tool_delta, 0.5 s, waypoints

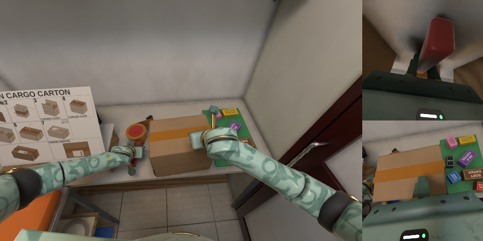R 69 480 357, -15 71 68, 97 -1 23, 0. L -221 710 432, 6 77 63, -100 3 6, 22. Base. Head 5 49. Camera 731, 0 75 66, 100 0 0

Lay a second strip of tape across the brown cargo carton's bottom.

R500500500 L500500499499500501515 B500500500
